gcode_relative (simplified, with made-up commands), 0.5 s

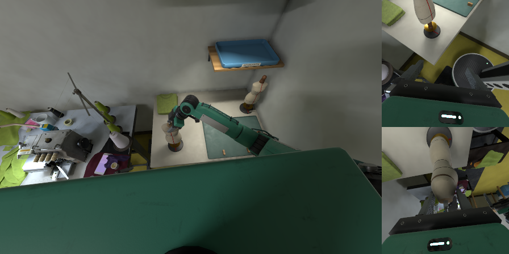R 498 57 285, 2 56 -83, -100 3 -1, 55. L 248 254 206, 39 -54 -74, -89 -42 -16, 110. Base. Camera 119 -24 915, 49 -5 -87, -12 -99 -1

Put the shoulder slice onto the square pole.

T1 G91 G1 X0.1 Y-0.4 Z-4.5 A0.2 B0.1 C0.0 S75.1
